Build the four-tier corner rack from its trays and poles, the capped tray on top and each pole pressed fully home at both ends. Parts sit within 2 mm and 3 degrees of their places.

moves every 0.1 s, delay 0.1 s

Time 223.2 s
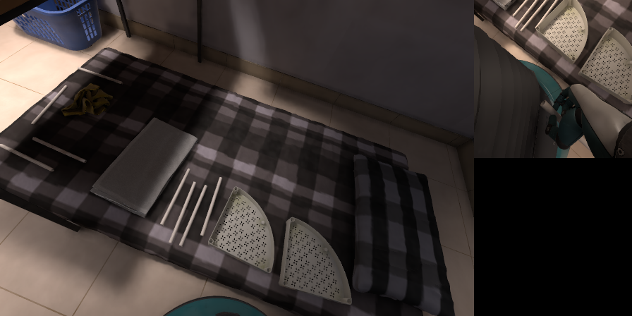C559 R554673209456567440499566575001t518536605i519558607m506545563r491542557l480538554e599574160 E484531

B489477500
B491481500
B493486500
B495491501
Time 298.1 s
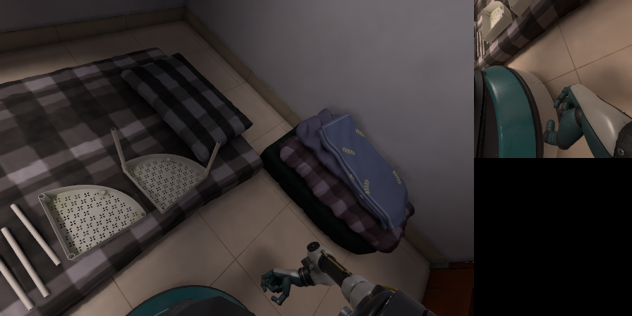C556 R591708234443534426469575559015t517526607i517568607m506543574r490540566l479539560e605602230 E464535

R518517451492503487500
R518516449492503486500
R518515448492504486500
R517513448492504486500
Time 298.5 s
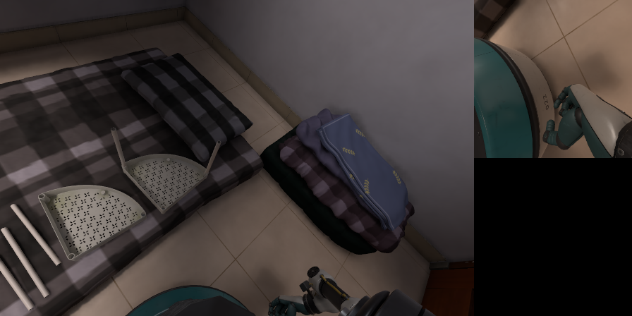C556 R598716214445536424487586550015t517526607i517568607m506543574r490540566l479539560e601605223 E464535

R517512447492504485500
R515510446492504485500
R514508445492504485500
R513505445492504485500
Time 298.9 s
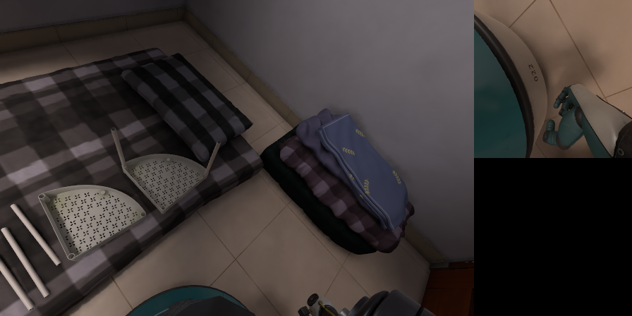C556 R605721191448537423508592539015t517526607i517568607m506543574r490540566l479539560e597607216 E464535

R512503446493503485500
R510501448493503486500
R508499453494503488500
R506498462495502490500
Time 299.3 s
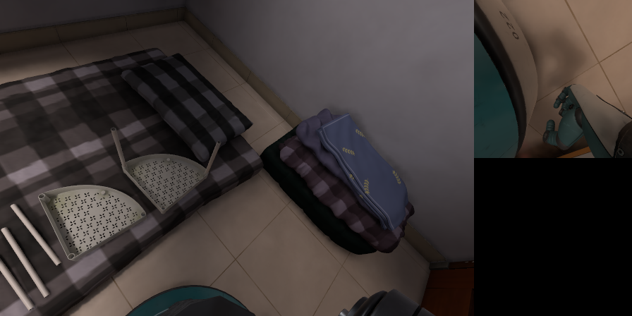C556 R609722170451539422528592528015t517526607i517568607m506543574r490540566l479539560e592609209 E464535

R504498472496501493500
R502498485498500496500
hold
hold
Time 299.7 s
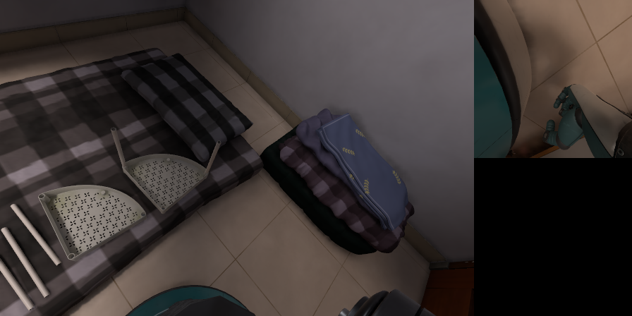C556 R610721162453539421534591525015t517526607i517568607m506543574r490540566l479539560e589610207 E464535

hold
hold
hold
R499499501
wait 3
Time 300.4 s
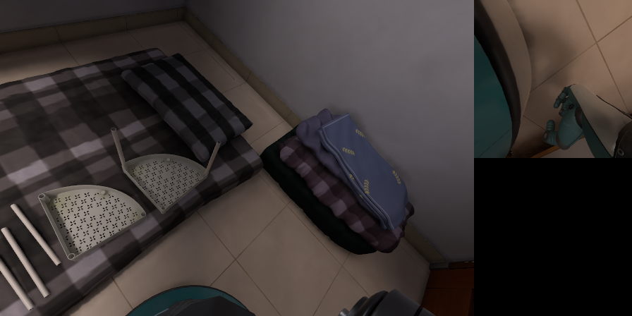C556 R610722163453539421534591525015t517526607i517568607m506543574r490540566l479539560e589610208 E464535

B500502500
B499506500
B498512500
B496518500
B495525501
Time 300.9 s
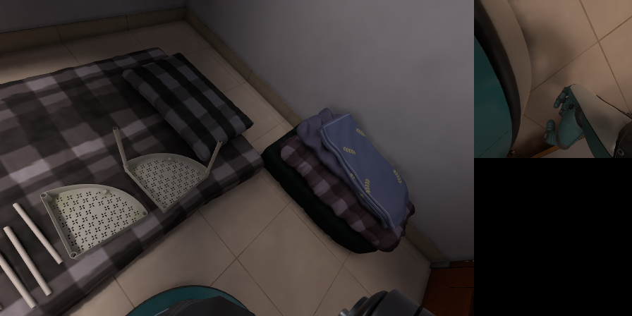C556 R610722162453539421534591525015t517526607i517568607m506543574r490540566l479539560e588610206 E464535

B494531501
B494537501
R499498500 B493542500
B492548500
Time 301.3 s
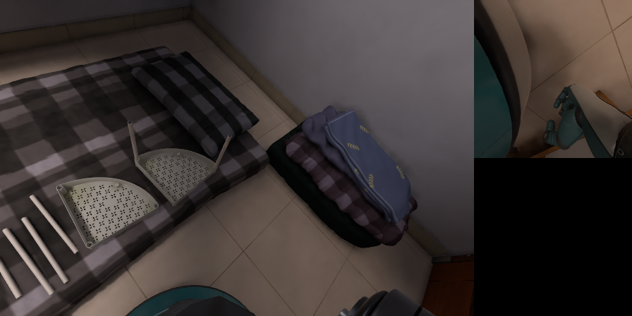C556 R610722162453539421534591525015t517526607i517568607m506543574r490540566l479539560e587610206 E464535

B490553501
B490557501
B489561501
B489564501
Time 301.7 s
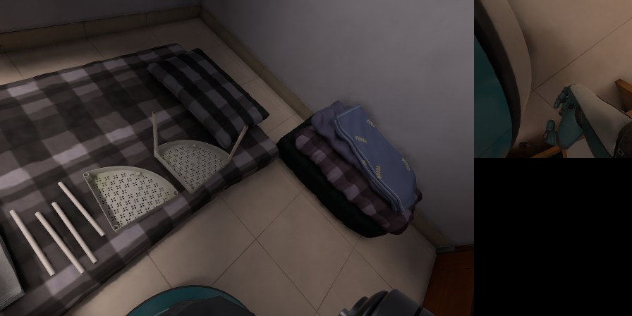C556 R610722163453539421534591525015t517526607i517568607m506543574r490540566l479539560e587610205 E464535

B488567501
B487570501
B487572501
B487575501
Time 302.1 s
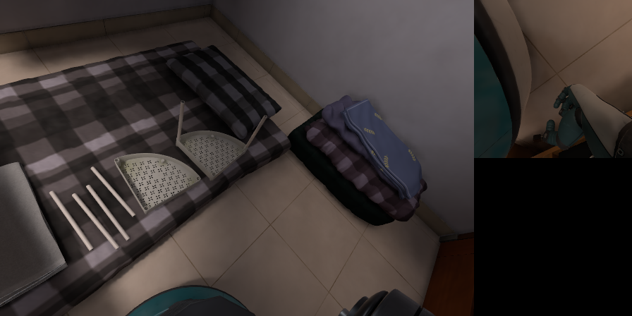C556 R610722162453539421534591525015t517526607i517568607m506543574r490540566l479539560e586610205 E464535

B487574501
B486575501
B486575501
B487573501
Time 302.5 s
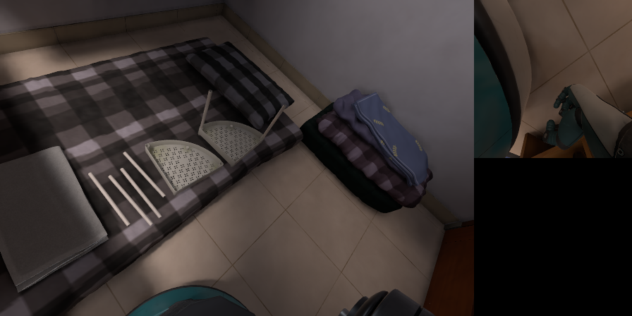C556 R610722163453539421534591525015t517526607i517568607m506543574r490540566l479539560e586610205 E464535

B487573502
B487571502
B488568501
B488565500
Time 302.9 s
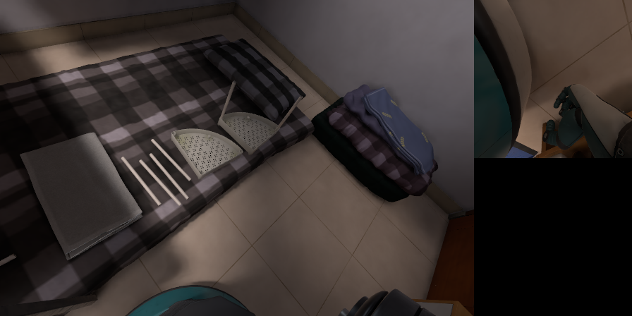C556 R610722163453539421534591525015t517526607i517568607m506543574r490540566l479539560e586610205 E464535

B489561501
B490558501
B491553501
B491549501
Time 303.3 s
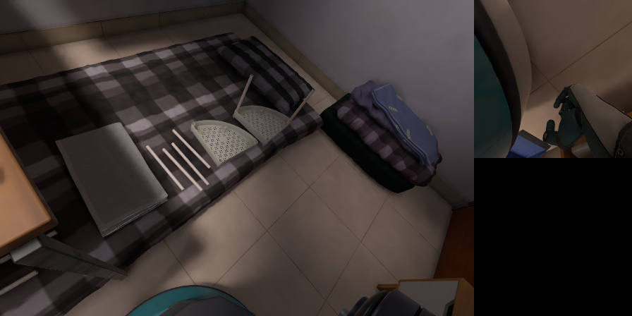C556 R610722163453539421534591525015t517526607i517568607m506543574r490540566l479539560e587610206 E464535

B492543501
B493537500
B494532500
B495526500
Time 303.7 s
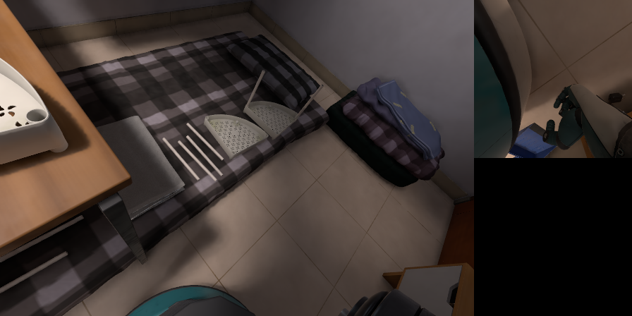C556 R610722163453539421534591525015t517526607i517568607m506543574r490540566l479539560e588610207 E464535

B497519501
B498513500
B499507500
B499504500
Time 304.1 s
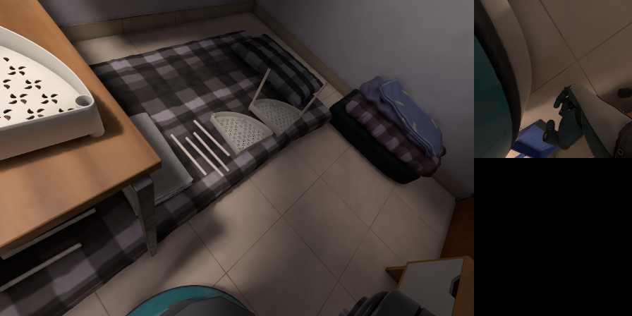C556 R610722163453539421534591525015t517526607i517568607m506543574r490540566l479539560e589610208 E464535

B499506500
B498512500
B497519500
B495525500
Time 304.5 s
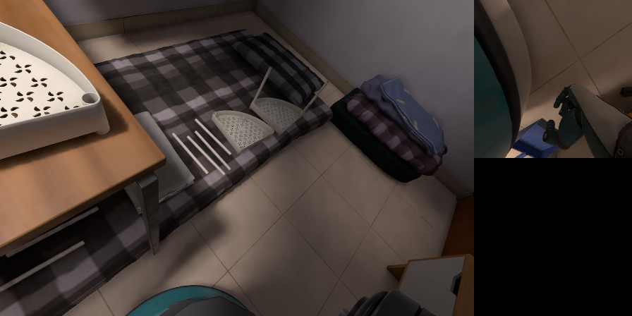C556 R610722162453539421534591525015t517526607i517568607m506543574r490540566l479539560e588610206 E464535

B494531500
B494537500
B493543500
B492547499
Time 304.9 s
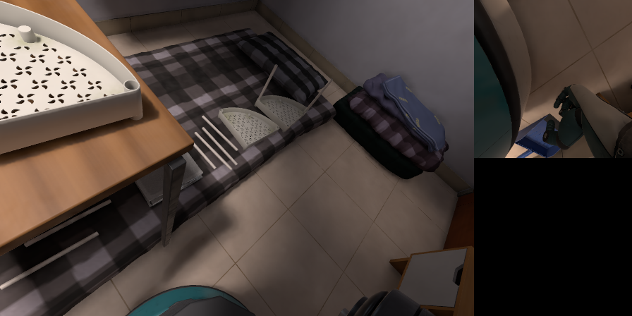C556 R610722162453539421534591525015t517526607i517568607m506543574r490540566l479539560e587610206 E464535

B491552499
B490557500
B490561500
B489564499
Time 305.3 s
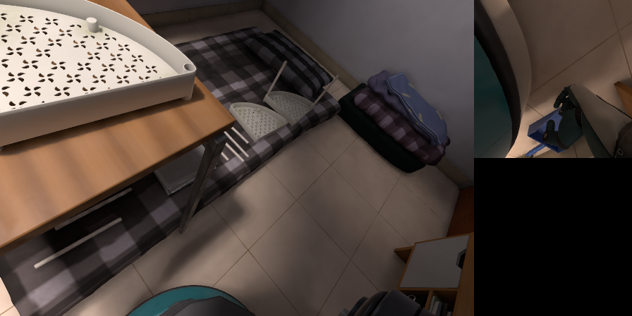C556 R610722162453539421534591525015t517526607i517568607m506543574r490540566l479539560e586610205 E464535

B488567499
B488571500
B488573500
B487574499
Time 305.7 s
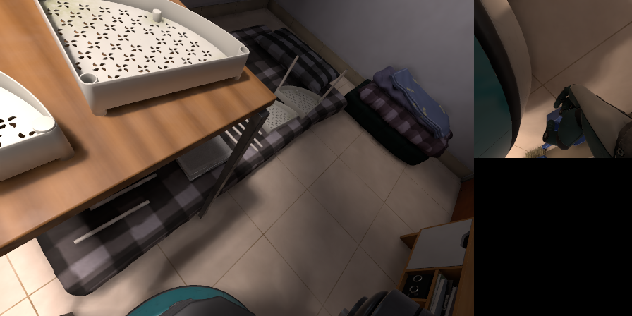C556 R610722163453539421534591525015t517526607i517568607m506543574r490540566l479539560e586610205 E464535

B487575499
B487575500
B487575500
B487574499
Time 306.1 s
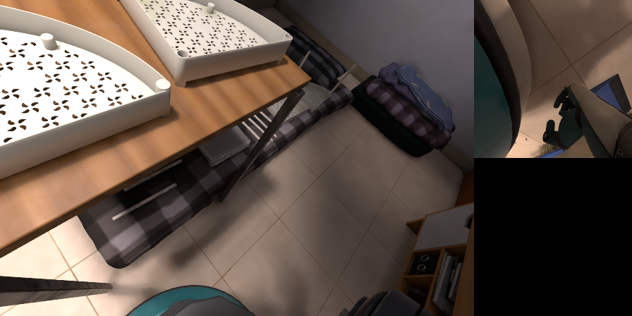C556 R610722163453539421534591525015t517526607i517568607m506543574r490540566l479539560e586610205 E464535

B488573499
B488572499
B488569500
B488566500
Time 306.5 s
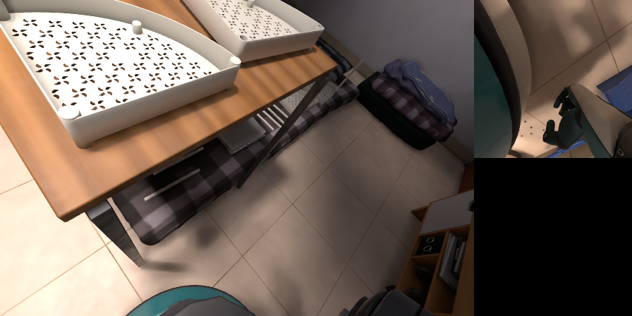C556 R610722163453539421534591525015t517526607i517568607m506543574r490540566l479539560e587610205 E464535

B489562500
B490559499
B491555499
B492550500
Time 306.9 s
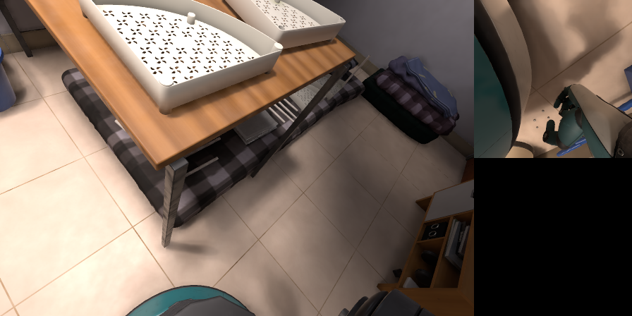C556 R610722163453539421534591525015t517526607i517568607m506543574r490540566l479539560e587610206 E464535

B492544500
B493539500
B494534499
B495528500
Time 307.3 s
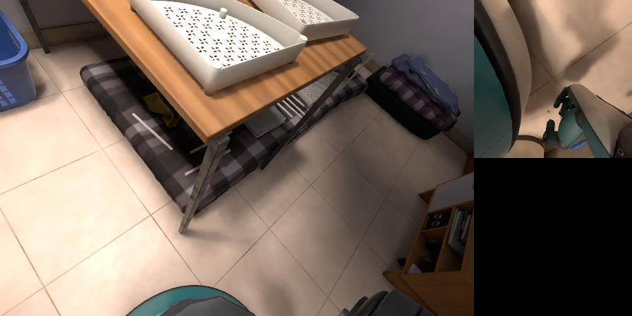C556 R610722163453539421534591525015t517526607i517568607m506543574r490540566l479539560e588610207 E464535

B496522500
B497515500
B499509500
hold
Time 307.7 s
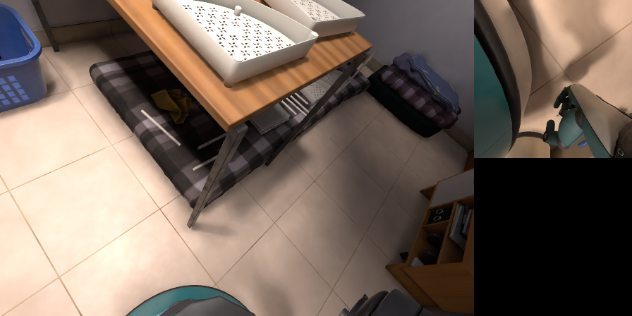C556 R610722163453539421534591525015t517526607i517568607m506543574r490540566l479539560e589610208 E464535

B503502499
B507503497
B512505496
B517506496
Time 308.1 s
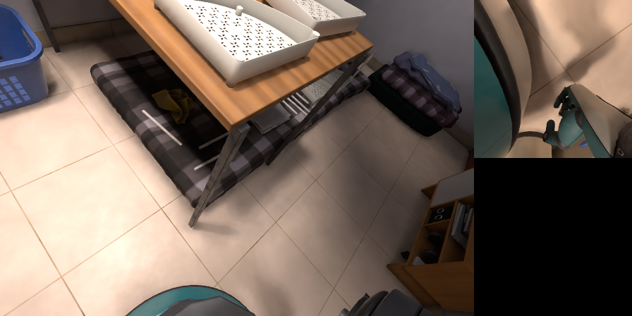C556 R610722163453539421534591525015t517526607i517568607m506543574r490540566l479539560e588610208 E464535

B523508494
B527510493
B531512491
B535514490
